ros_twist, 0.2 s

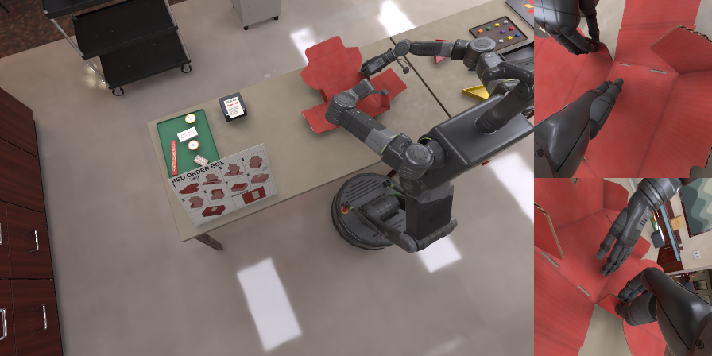R 587 -115 75, 36 1 -93, -3 100 0, 0, tips 15 39 124, 20 52 125, 4 52 125, -13 51 122, -28 51 109. L 472 14 19, -22 15 -96, -80 55 26, 29, tips 56 -104 74, 27 -144 96, 6 -152 103, -17 -145 98, -40 -123 85. Base. Camera -109 812 1309, 32 -14 -94, -46 -89 -3

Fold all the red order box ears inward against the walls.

right_twist: {linear: {x: -0.097, y: -0.001, z: -0.029}, angular: {x: -0.02, y: -0.22, z: 0.00}}
right_gripper: {position: 0.000}
right_thumb: {thumb_x: 0.000, thumb_y: 0.000, thumb_z: 0.000}
right_index: {index_x: 0.000, index_y: 0.000, index_z: 0.000}
right_middle: {middle_x: 0.000, middle_y: 0.000, middle_z: 0.000}
right_ring: {ring_x: 0.000, ring_y: 0.000, ring_z: 0.000}
right_little: {little_x: 0.000, little_y: 0.000, little_z: 0.000}
left_twist: {linear: {x: -0.002, y: 0.000, z: 0.001}, angular: {x: 0.00, y: 0.00, z: 0.00}}
left_gripper: {position: 0.014}
left_thumb: {thumb_x: 0.000, thumb_y: 0.000, thumb_z: 0.000}
left_index: {index_x: 0.000, index_y: 0.000, index_z: 0.000}
left_middle: {middle_x: 0.000, middle_y: 0.000, middle_z: 0.000}
left_ring: {ring_x: 0.000, ring_y: 0.000, ring_z: 0.000}
left_little: {little_x: 0.000, little_y: 0.000, little_z: 0.000}
cmd_vel: {linear: {x: 0.000, y: 0.000}, angular: {z: 0.00}}
